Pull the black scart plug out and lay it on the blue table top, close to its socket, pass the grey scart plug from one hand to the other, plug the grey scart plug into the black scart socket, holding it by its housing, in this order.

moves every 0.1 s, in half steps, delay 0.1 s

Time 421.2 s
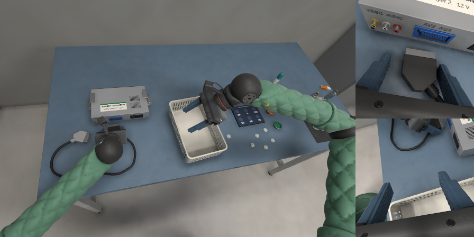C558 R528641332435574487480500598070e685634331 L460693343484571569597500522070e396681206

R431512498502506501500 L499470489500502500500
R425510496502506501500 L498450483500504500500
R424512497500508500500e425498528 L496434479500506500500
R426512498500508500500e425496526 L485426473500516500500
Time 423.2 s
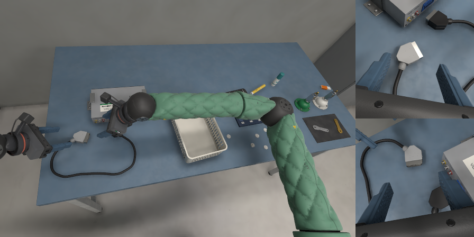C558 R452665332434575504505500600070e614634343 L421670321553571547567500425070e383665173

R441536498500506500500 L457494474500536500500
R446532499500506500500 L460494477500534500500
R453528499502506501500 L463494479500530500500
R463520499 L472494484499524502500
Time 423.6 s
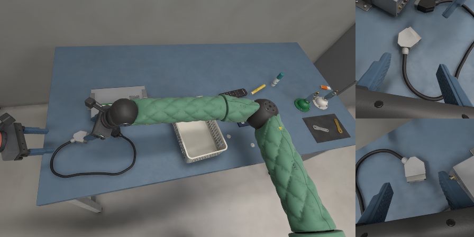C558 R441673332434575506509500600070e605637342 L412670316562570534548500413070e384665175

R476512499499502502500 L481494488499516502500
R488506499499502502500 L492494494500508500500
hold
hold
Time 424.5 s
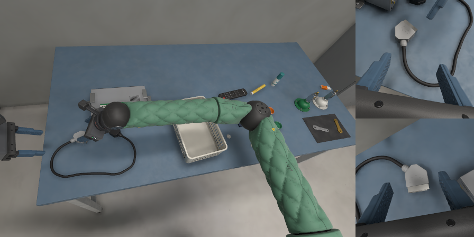C558 R436676332433574507510500599070e599640341 L408670314565570528539499408070e384665178

R507496500
hold
hold
R501498498
R500512497
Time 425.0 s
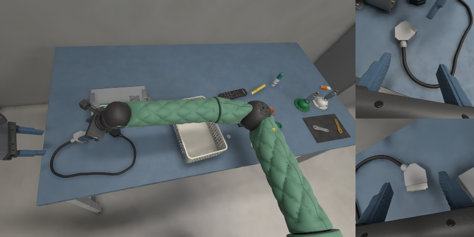C558 R437676332433574507510500599070e600640341 L409670315565570528539500408070e384665178

R495530496
R492546497
R491554498500502500500
R491552498
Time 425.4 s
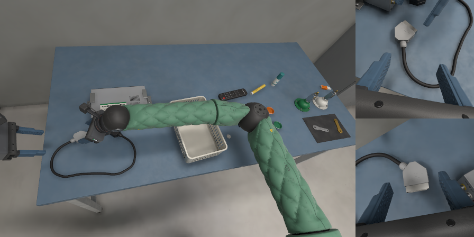C558 R435683331434574507510500599070e598645341 L409670315565570528540499408070e384665178

R492544497e475526493
R497530498e484518495
R500514497e484518495
R501504498
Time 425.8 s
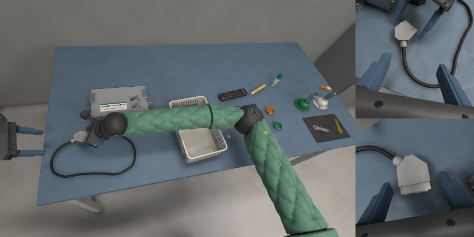C558 R433692332434574507511500599070e596648340 L409670315565570528539499408070e384665178

hold
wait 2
L503496500
R501496498500500500460
R501496498500500500460 L506496499
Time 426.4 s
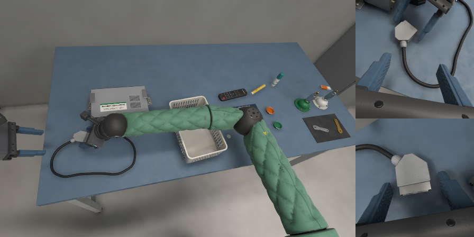C558 R433693331434574507511500599070e596648340 L409670315565570528540499408070e384665178

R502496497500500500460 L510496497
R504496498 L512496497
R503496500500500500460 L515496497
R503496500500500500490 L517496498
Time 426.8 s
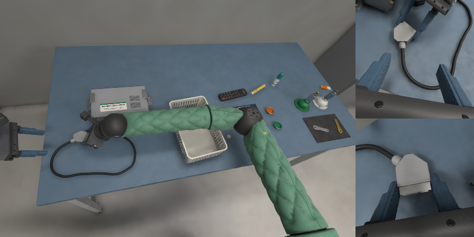C558 R433693331434575507511500599046e596648340 L411670314565570528540500408070e384665178

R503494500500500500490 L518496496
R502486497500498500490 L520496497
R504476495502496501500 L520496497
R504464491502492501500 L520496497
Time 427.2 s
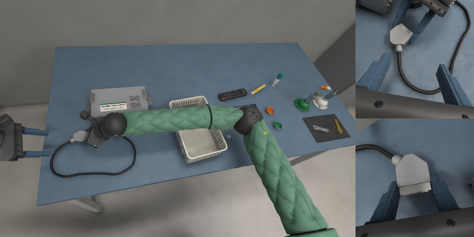C558 R433691331434575507510500600046e596647340 L414670314565570528539499408070e384665177

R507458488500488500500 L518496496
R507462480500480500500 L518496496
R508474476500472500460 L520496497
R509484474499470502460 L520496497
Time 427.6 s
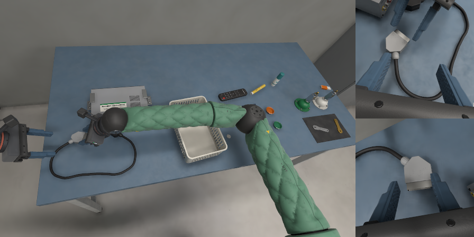C558 R434684328434575498496499600041e597645341 L418670314565570528540500408070e384666177

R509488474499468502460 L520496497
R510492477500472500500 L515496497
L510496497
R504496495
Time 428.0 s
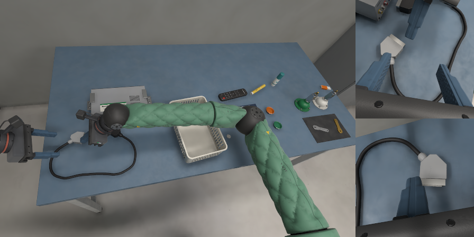C558 R436683324435575486478499598000e598648341 L420670313565570528540500408070e384666177

R504496498500500500540
R502496501500502500540
R501496506500508500540
R500496513500514500540
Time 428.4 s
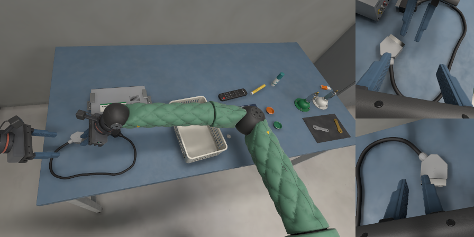C558 R435682324435575487481500598040e598647341 L420670313565570528540499408070e384666177

R499494517500520500530
R499494522499524502500
R499494522499526502500
R499496517500522500500
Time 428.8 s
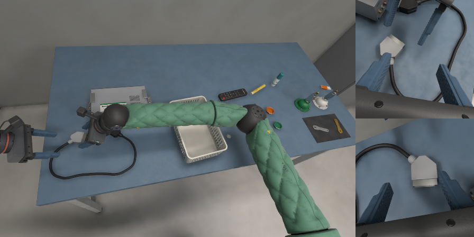C558 R435682329433574498497500600070e598645341 L420670313565570528540500408070e384666177

R499494512500516500500
R500500507500510500500
R500506503
R497518500
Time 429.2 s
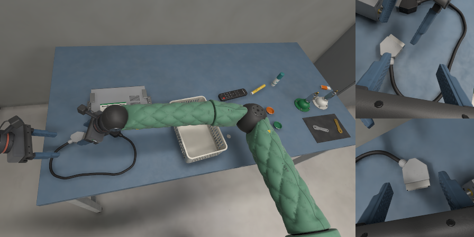C558 R434683331433575503505500600070e597644341 L420670313565570528540500408070e384666177

R493528500
R491534498
R491532498
R496526499
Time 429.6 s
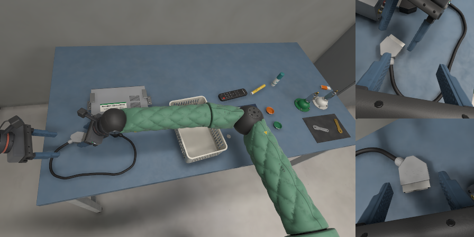C558 R432689331433575503505500600070e596647340 L420670313565570528540499408070e384666177

R498514499
R501504498
hold
hold
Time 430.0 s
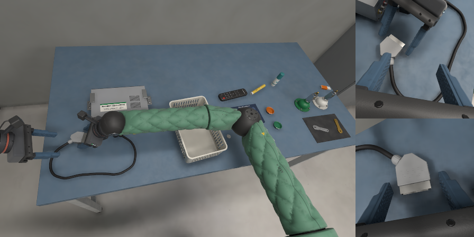C558 R431692331433575503505500600070e594649340 L420670313565570528539500408070e384666177

R503496500502500501460
R503496500502500501460
R501496498500500500460
R502496497500500500460
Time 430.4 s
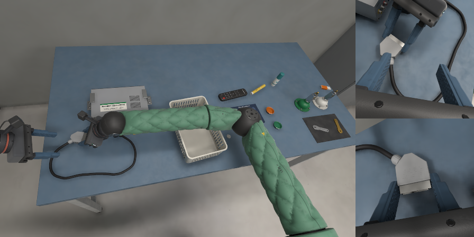C558 R431692331433574503505500600046e594650340 L420670313565570528540500408070e384666177

R502496497500500500490
R503496500500500500490 L504496498
R503496500500500500490
hold
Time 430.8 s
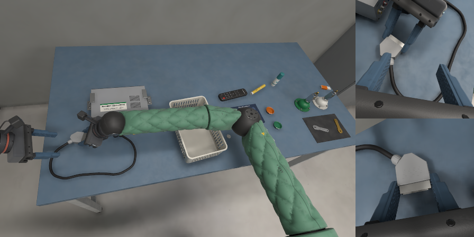C558 R431692331433574503505500600046e594649340 L420670313565570528539500408070e384666176

L504496498
R502490497
R502480497500498500500 L502496497
R503468492500492500500e491490498 L502496497
R507456488500488500500 L505496496
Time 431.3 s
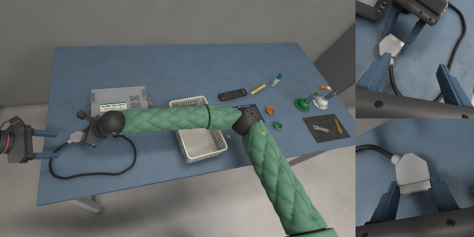C558 R431690330433575502504500600046e594649340 L420670313565570528540500408070e384666176

R510458480499482502500
R511470473499472502500
R512482469500468500500
R513488467500466500500 L504498498
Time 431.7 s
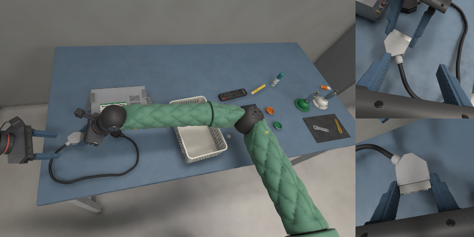C558 R433683325434575490485500599046e596647340 L421670313565570528540500408070e384666176

R513490467499468502500
R511492473499472502500
R510492477500476500500
R508492483500484500500
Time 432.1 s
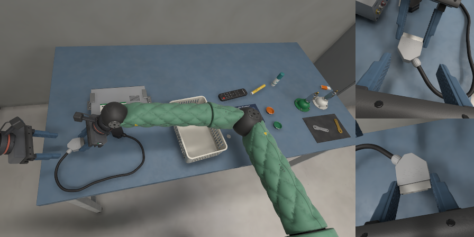C558 R435682320437574477465500594046e596650340 L421670313565570528539500408070e384666176

R507494488500490500500 L502496497
hold
L504496498502500501500
hold
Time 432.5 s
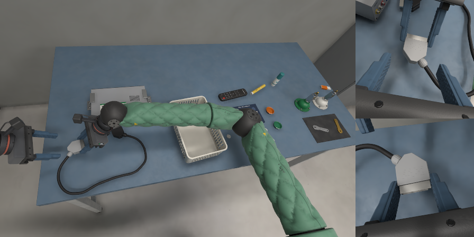C558 R435682318438574474461500592046e596651340 L421670312565570528540500408070e384666176

L503496500
L509504502
L521516506
L531528512
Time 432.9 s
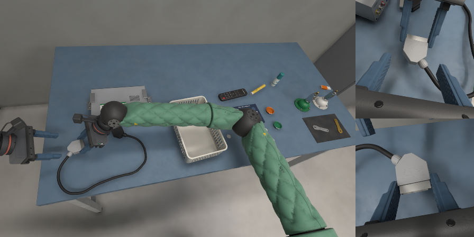C558 R435682318438574474461500592046e596651340 L423672313565570528539500408070e384667176

L537532514
L537532514500500503500
L536530512
L528524509
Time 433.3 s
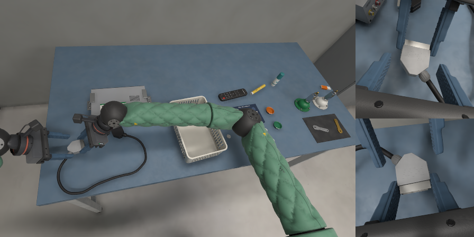C558 R435682318438574474461500592046e595651340 L430679316564571528539501408070e385670178

L519514505
L509504502
hold
hold
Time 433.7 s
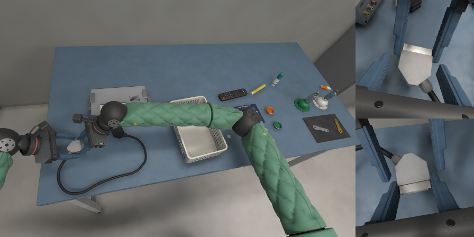C558 R435682318438574474461500592046e595651340 L432682317564571528539501408070e385671179

L502496497500500500460
L504496498500500500460
L503496500500500500460
L503496500500500500460
L501496498500500500460
L501496498500500500490
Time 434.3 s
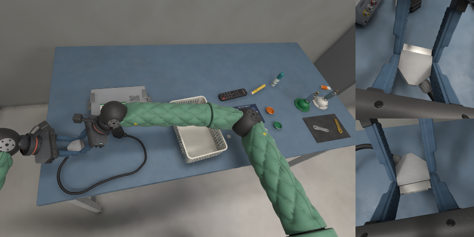C558 R435682318438574474461500592046e595651340 L432682317565571528539500408046e385671179

L501496498500500500490
L503496500500500500490
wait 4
R503498500500500500524
hold
hold
hold
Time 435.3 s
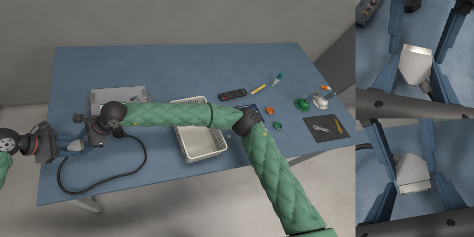C558 R435682318438574474461500592070e595651340 L432682317565571528539500408046e386671179

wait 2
R506494499
R515486504
R528478509
R543468516
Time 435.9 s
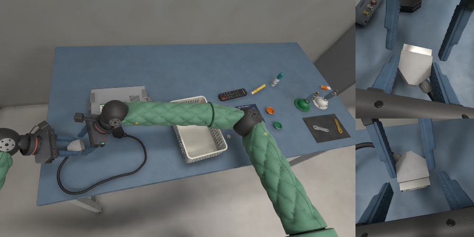C558 R438680319438574474461500592070e598650341 L432682317565571528539500408046e386671179

R558458519
R577452521
R589452518
R596452516e581486509 L505496496500494500500
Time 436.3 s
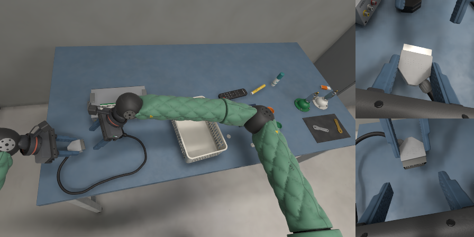C558 R453672324438574474461500592070e612647343 L432682317565571528539500408046e386671179

R597452511 L509498494500486500500
R598456510 L514498491500478500500
R598460507 L519498492500472500500
R601460509 L522500491500466500500
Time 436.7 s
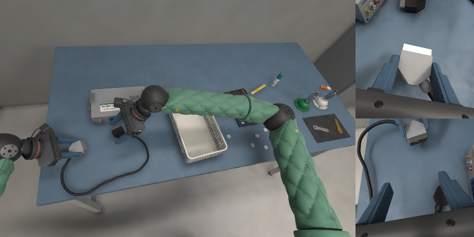C558 R473663326438574474461499592070e632643344 L435682316560571537552500415046e385670173

R598460507 L520500490500462500500
R598460507 L521500489500462500500
R600458508e580490488 L521498489500460500500
R601460509e579490485 L523500487500460500500
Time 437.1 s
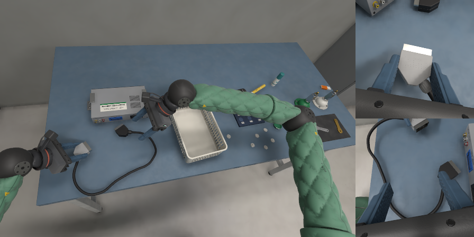C558 R493655328438574474461500592070e651641342 L439683314547571552574500433046e383667165

R601460507e579492482 L523498487500462500500
R599462505e579498480 L523502487500462500500
R598458510e578494477 L519496489500460500500
R600460508e578498474 L521500489500460500500
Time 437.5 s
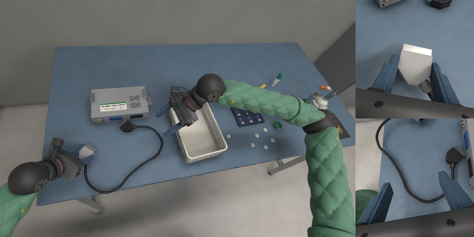C558 R514647330438574474461499592070e670638337 L443683311530571563590500456046e383666160

R595460507e571498474 L524500488500462500500
R584466506e559496475 L524500491500462500500
R569472505 L526500495500460500500
R550480503 L533502500500460500500
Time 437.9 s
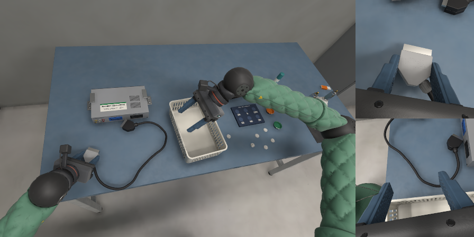C558 R532640331438574474461500592070e685637331 L448684310512571569599500483046e383667162

R533484503 L540500508500460500500
R519492502 L548500519500462500500
L552500530500466500500
L554500539500474500500e526536608
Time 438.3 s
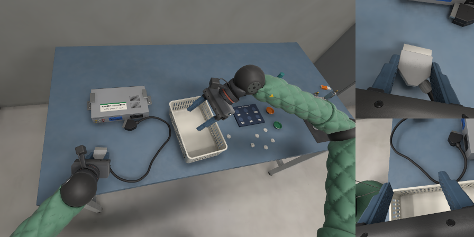C558 R536639332438574474461500592070e689637329 L457684313494571570600500509046e386674178

L554498544500482500500e528530605
L552496550500490500500e530526599
L549496551500494500500
L548496552502494501500
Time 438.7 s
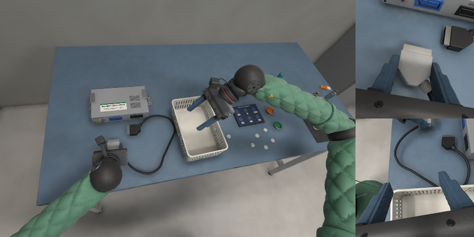C558 R536639332438574474461500592070e689637329 L468684324487571569598500518046e392679198

L548498552
L547500554500496500500
L546498555500496500500
L545500557500496500500
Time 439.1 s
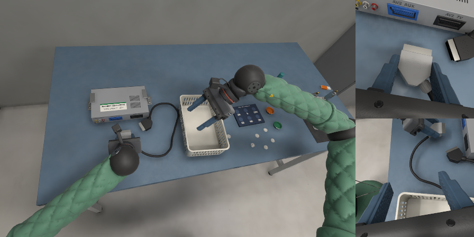C558 R536639332438574474461500592070e689637329 L478685336485571569598500521046e400683215

L540504553e539508568
L531506549501498498500
L521504541
L516506532
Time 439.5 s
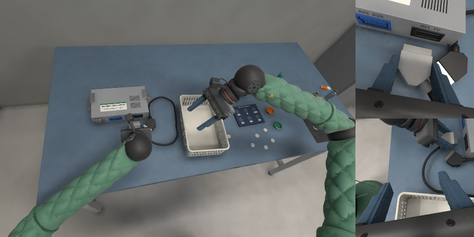C558 R537639332438574474461500592070e689637329 L485687347485571568598500522046e406684226

R498496496 L511502521
L506500509
hold
hold
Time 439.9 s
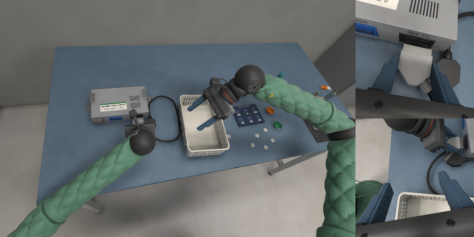C558 R536639332438574474461500592070e689637329 L486687350485571569598500522046e408685229

hold
L498496499
hold
R495498496 L497496498
L495496496
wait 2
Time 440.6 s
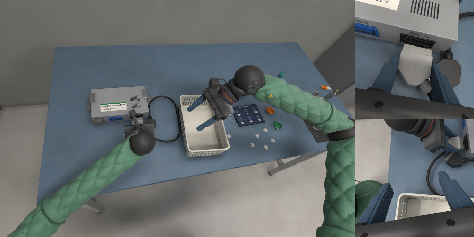C558 R536639332438574474461500592070e688637329 L486687350485571568598500522046e408685228

hold
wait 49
L496498505502498501500
L494498508502496501500
L494498511
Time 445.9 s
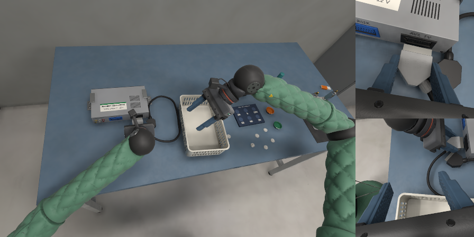C558 R536639332438574474461500592070e688637329 L485687351484571569597500522046e408685229

L496496509
L497496508
L498496506
L498498506
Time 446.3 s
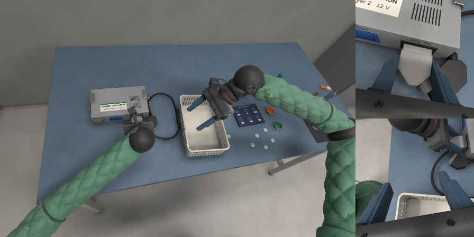C558 R536639332438574474461500592070e688637329 L485687353483571569597500523046e409684230

L496498505
L496498505
hold
hold
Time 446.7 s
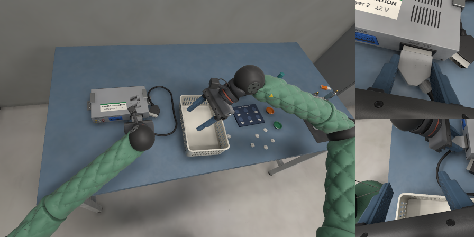C558 R536639332438574474461500592070e688637329 L485687354484571568597500523046e409684230

hold
L497498508
R498496496 L496498512
L495498516
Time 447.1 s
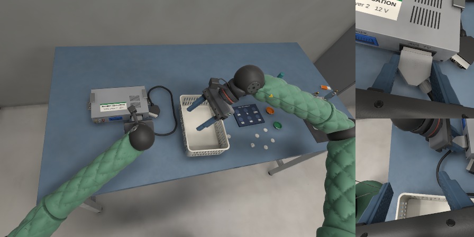C558 R536639332438574474461500592070e688637329 L484687354483571568597500523046e409684230

L493498520
L491498521
L494498518
L494498518504498501500
